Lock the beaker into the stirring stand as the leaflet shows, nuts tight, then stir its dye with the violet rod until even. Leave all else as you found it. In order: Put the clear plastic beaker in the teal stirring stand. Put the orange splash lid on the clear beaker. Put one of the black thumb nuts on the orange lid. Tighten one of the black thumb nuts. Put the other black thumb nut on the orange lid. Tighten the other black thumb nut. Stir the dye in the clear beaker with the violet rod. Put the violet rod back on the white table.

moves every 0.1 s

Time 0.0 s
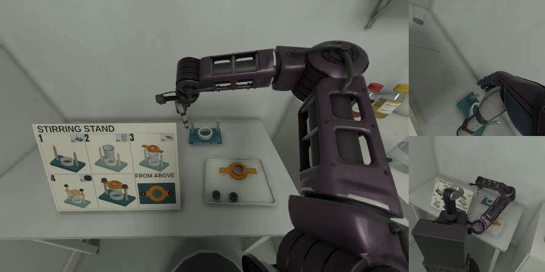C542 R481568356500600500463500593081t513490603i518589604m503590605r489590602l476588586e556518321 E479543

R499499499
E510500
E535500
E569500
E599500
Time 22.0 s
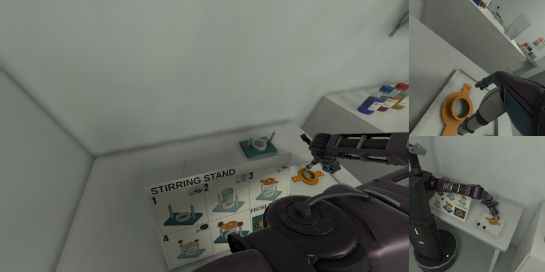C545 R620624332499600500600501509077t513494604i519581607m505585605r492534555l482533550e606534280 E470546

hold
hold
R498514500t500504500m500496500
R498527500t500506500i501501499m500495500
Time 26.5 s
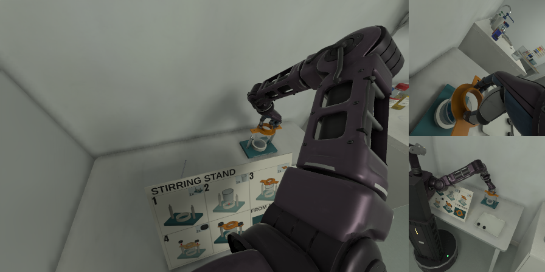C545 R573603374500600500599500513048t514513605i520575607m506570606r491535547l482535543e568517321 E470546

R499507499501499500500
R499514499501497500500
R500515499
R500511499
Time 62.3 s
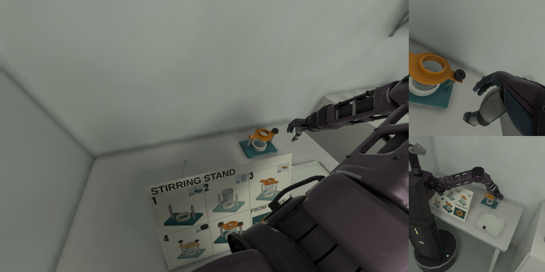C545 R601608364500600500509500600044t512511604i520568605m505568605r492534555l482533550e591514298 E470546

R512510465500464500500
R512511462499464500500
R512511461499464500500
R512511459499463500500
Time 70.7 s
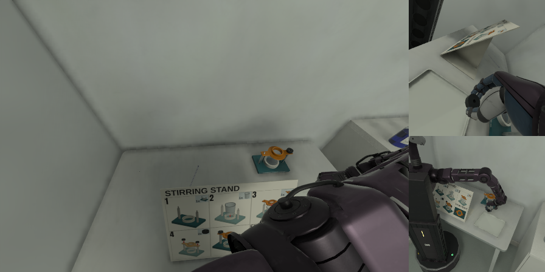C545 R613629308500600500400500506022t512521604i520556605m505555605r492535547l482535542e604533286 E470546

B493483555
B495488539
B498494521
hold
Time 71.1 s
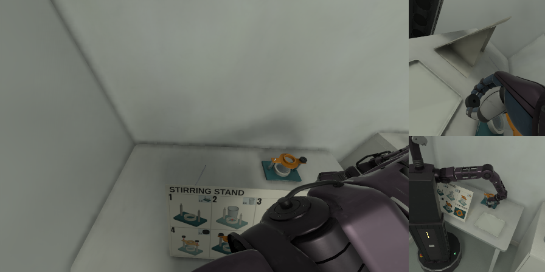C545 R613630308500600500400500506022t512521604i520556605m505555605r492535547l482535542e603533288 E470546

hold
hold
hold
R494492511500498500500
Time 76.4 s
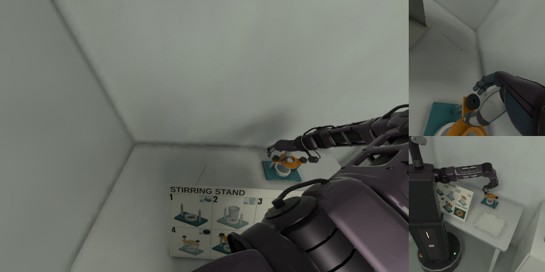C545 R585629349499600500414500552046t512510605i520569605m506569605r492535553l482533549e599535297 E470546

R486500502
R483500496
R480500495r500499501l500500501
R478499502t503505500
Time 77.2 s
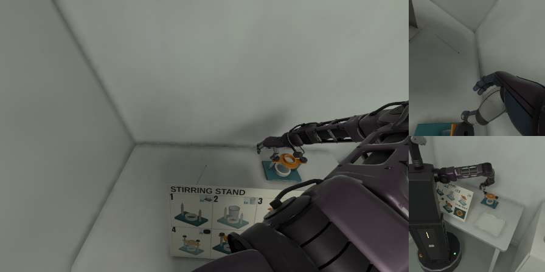C545 R575629355500600500415500552044t515512604i520569605m506569605r492534556l482533550e598537300 E470546

R520500507t497500500
R520500495t498497500
R515500485t499494500
R507500479t501492500
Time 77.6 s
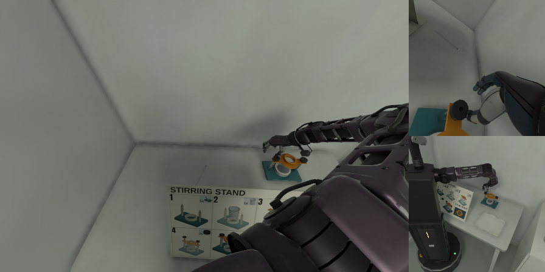C545 R582629355499600500414500552041t510516604i520569605m506569605r492534556l482533550e598538299 E470546

R496500479t503492500
R486500482t505494501
R480500490t507498501
R478499501t507502501
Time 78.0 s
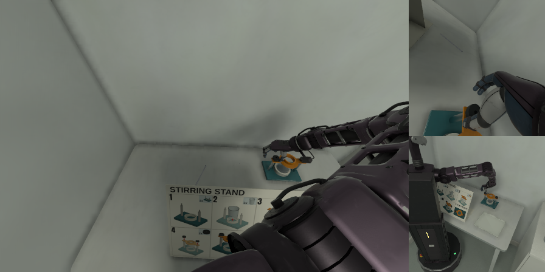C545 R579629349500600500414500552054t511503604i520569605m506569605r492534556l482533550e598534298 E470546

R481499511t505506500
R487500520t503508500
R499500522t499510500
R513500519t496509500
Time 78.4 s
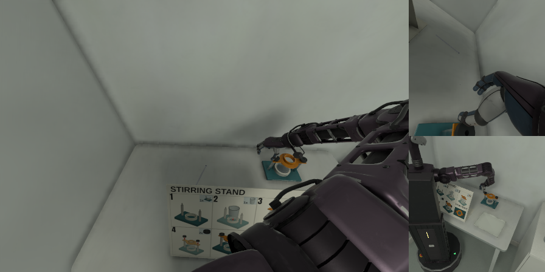C545 R575629355499600499415500552047t521509604i520569605m506569605r492534556l482533550e598537301 E470546

R521500508t494504500
R522501496501500499500t492499500
R517501486t492494501
R508501479t495489501
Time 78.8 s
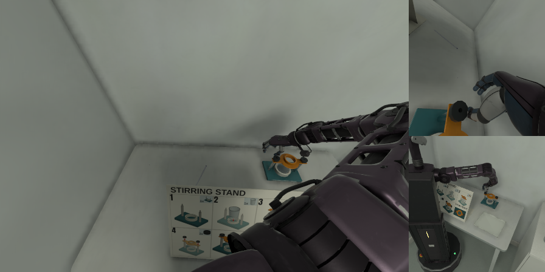C545 R582629355500600500415500552036t511520603i520569605m506569605r492534556l482533550e598537300 E470546

R497500478t499488501
R487500481t504489501
R480499490t508494501
R477499500t509500501
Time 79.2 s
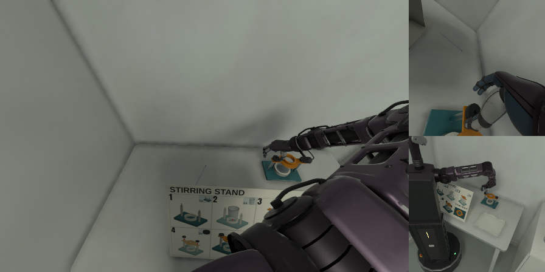C545 R579629349500600501415500552054t507502604i520569605m506569605r492534556l482533550e598533298 E470546

R480500511t508505501
R487500520t505509500
R499500523t501512500
R513500519t496511500
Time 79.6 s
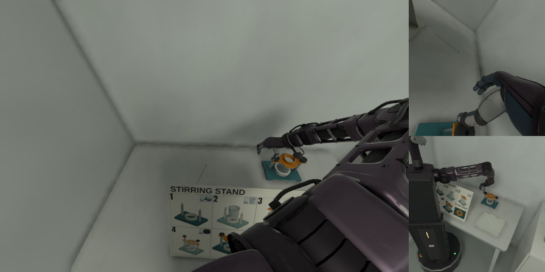C545 R575629355500600500415500552048t522508604i520569605m506569605r492534556l482533550e597536301 E470546

R521501509t492506500
R523501497t492500500
R517501486t492494500
R508501479500500500500t495490501
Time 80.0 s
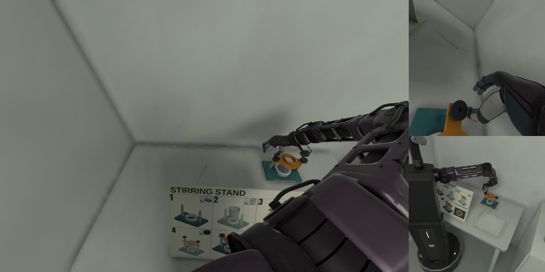C545 R582629355500600500415500552036t511520603i520569605m506569605r492534556l482533550e598537300 E470546

R496500478t499489501
R486500481t504490501
R480499489t508495501
R477499501t510500501
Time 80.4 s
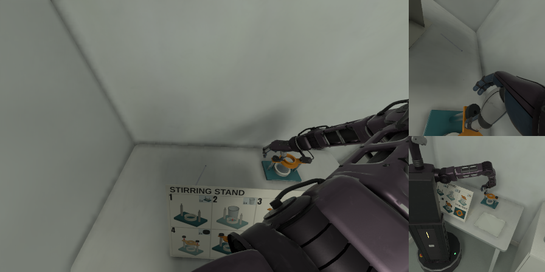C545 R579629349500600500415500552054t507502604i520569605m506569605r492534556l482533550e598533299 E470546

R481500512t508505501
R487500521t505509500e499513506
R499500522t500511500e499514506
R513500518t496511500e500513504
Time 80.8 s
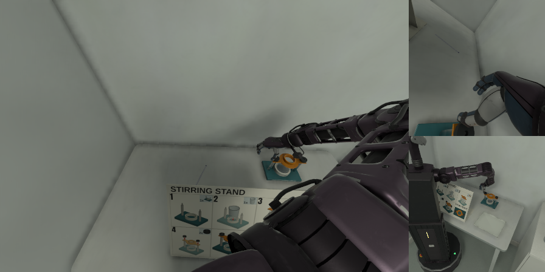C545 R575629355499600500415500552048t522508604i520569605m506569605r492534556l482533550e598536301 E470546

R521501508t494505500
R522501497t492500500
R517501486t491494501
R509501479t494489501
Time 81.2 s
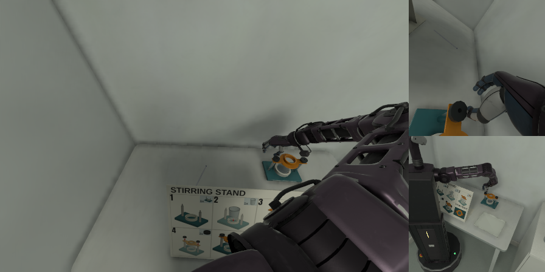C545 R582629355500600500415500552035t511521603i520569605m506569605r492534556l482533550e598537300 E470546

R503501479t498487501
R502500484t504488501
R502499492t506493501
R502499497t504499501
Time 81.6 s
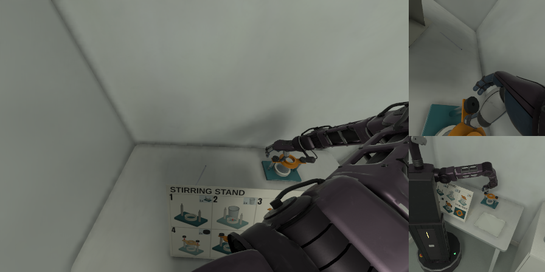C545 R584630350500600500415500552049t510507604i520569605m506569605r492534556l482533550e598535299 E470546

Rt503502500
Rt502503500
hold
Rt500501500
R496500502
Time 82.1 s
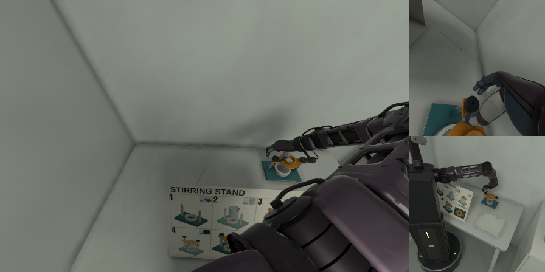C545 R584630350500600500415500552047t513509605i520569605m506569605r492534556l482533550e598535298 E470546

R493500503
R487500498
R483500493
R479500497t502503500
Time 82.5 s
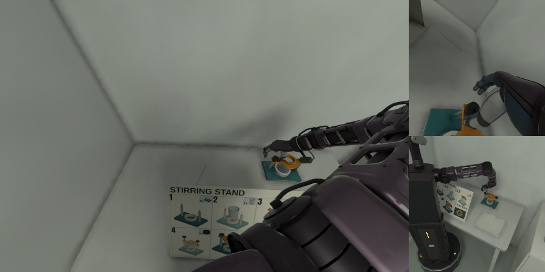C545 R580630349500600500415500552051t511505604i520569605m506569605r492534556l482533550e598534298 E470546

R478499506t503506500
R484500517t502508500
R492500524t499509500
R507500523t495509500
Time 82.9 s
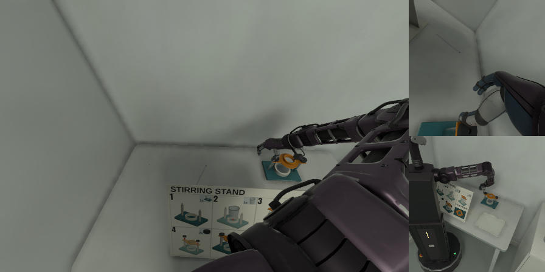C545 R575630354500600500415500552046t519510604i520569605m506569605r492534556l482533550e597536302 E470546

R519500517
R524500503t496499500
R520499490t499497500
R511499480t500496500
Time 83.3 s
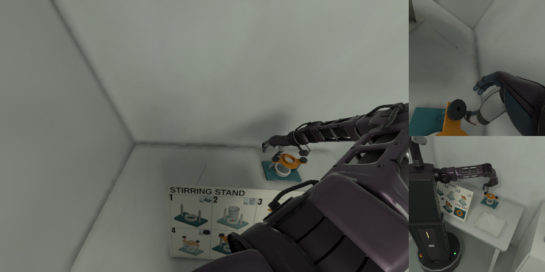C545 R583630356499600500415500552043t512513604i520569605m506569605r492534556l482533550e597538301 E470546

R503499476
R500500482
R500500491
R501500498
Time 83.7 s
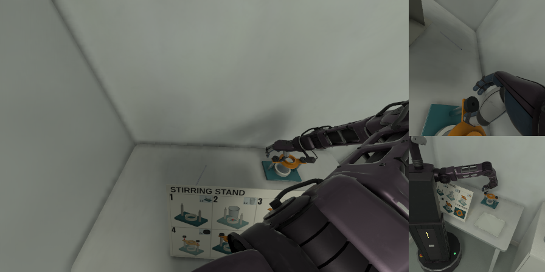C545 R584630350500600500415500552046t512510604i520569605m506569605r492534556l482533550e598535299 E470546

hold
hold
hold
R501499497t500502500i499499500m500499500
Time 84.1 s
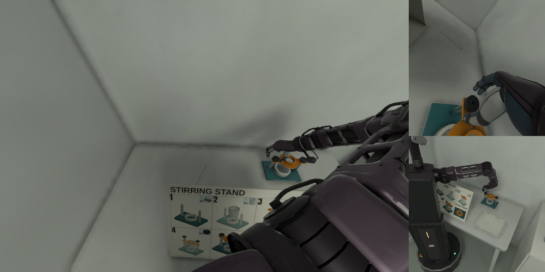C545 R584630350500600500415500552046t512510604i520569605m506569605r492534556l482533550e598535299 E470546

R502499496500496500500t501507500i499497500m500496500r500500499l500500499
R501499498500478500500t500502500i500499500m500499500r499500500
R499499500501458500500t500506499i500497499m500497499r500500499
R499500500500447500500t500501500i500497500m500497500r500500501l501500500
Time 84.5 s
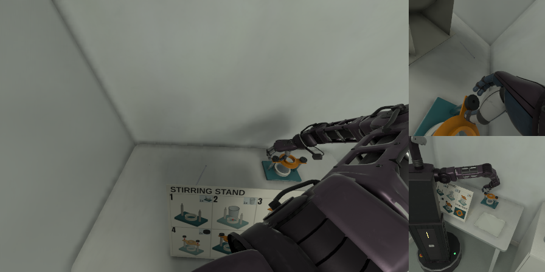C545 R585630349499600501401499516038t513515604i520566605m506566605r491534555l482533549e598539301 E470546

R500500499500448499500t500504500i500498500m500497500r501500500
R502501498499467499500t500499500i500500501m499500500
R501500499499487499500t500499500i500499500m499500500
Rr499500500
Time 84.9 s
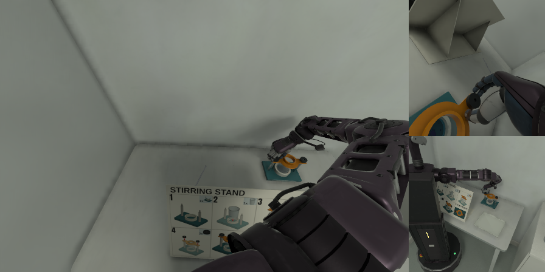C545 R586630349500600500403500476036t513516604i520564605m505564605r492534555l483533550e597551303 E470546

R498499499m500499500
hold
Rt500505500i500495500m501495500
hold
R499499499i500495500m500495500
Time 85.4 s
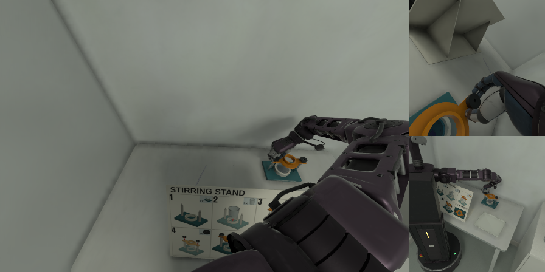C545 R586630349500600500403500476029t513519604i520560605m505560605r491534555l482533550e597551303 E470546

Rt500504500i500496500m500496500
Rt500507499m500496499
Rt502519495i499491498m500491497r500500498l500500498
Rt503529488i498486495m499486494
Rt503526490i498488496m499488495r500500497
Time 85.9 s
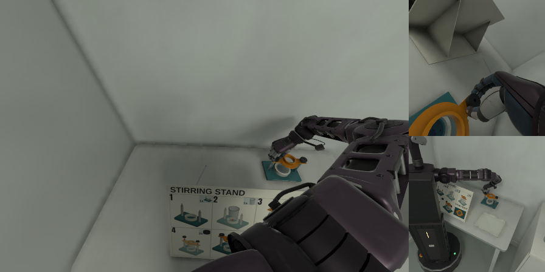C545 R586630349500600500403500476022t513522604i520557605m505557605r491534554l482533548e597550303 E470546

Rt502523491i499488496m499487495l501500498
Rt500515496i499492498m500491497r500500498
R498499500501512500500t500511497i500494499m500493498r500500498l501500498
R497499500501533500500t499509498i499495499m501495499r500500498l500500498
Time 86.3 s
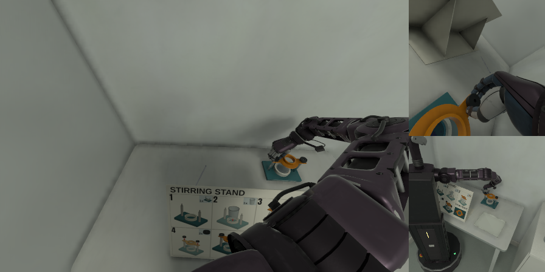C545 R585630349500600500401500487022t513522604i520556605m505557605r492533551l483533546e597549303 E470546

R497499500500549500500t499508498i499496499m500496499r500500498
R498499501500556500500t501507499i499499500m500497499r500501498l500500498
R499499502500557501500t504506499l500501499
R500499501501556500500t506506499m500498499
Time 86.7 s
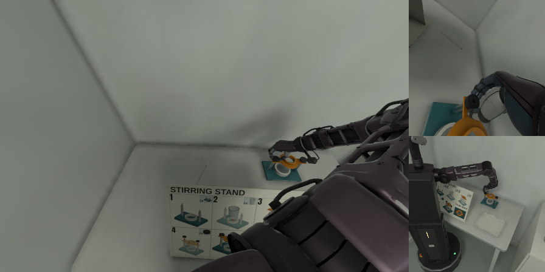C545 R585630349500600500421499561023t509521604i520556605m505555605r492534549l482534544e598534299 E470546

R500499499500549500500m500499500r500501500l500501501
R499499498500536500500t506506499r500501501
R498499499500527500500t507507499i499497499m500497499
R499500500500523500500t508508499i499496499m500495498r500501500
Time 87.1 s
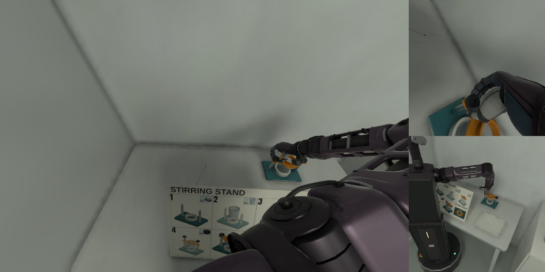C545 R586630349500600500460500592023t513521604i520557605m506558605r492535550l482535545e602532291 E470546

R499500500500522500500t504508499r500501499l500500499e515522472
R499500500500527500500m499494498e513524473
R500500500500535500500t503508498i499496499m499492498r500500498
R500500501500540499500t504509498l500500499
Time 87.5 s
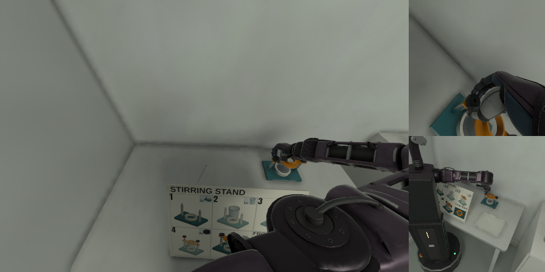C545 R586629349499600500501500600022t512522604i520557605m505557605r492536548l482534544e607541280 E470546

R499499501501528499500i499495499
Rt506508498m500495498l500501499
Rt507507499
R498499501500500500500t507507499i499496499m500496499l501500500
Rt506506499i499497499
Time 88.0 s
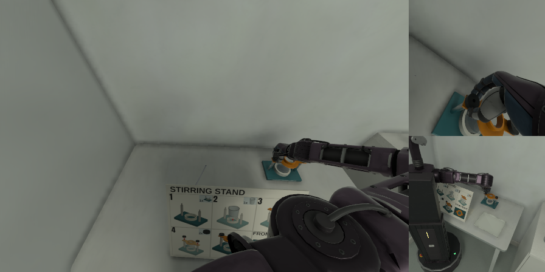C545 R586629349500600500518500598022t510521604i520557605m505556605r492536548l482535543e608545279 E470546

Rt506506499m500497499r500500501l501499501
R498500500500509500500t507511498i499495499m499494498r500500502l500499502
R498500500500525500500t508518495i498492498m499491496r500500501l500500501
R498500500500537500500t509523492i498489497m499489495
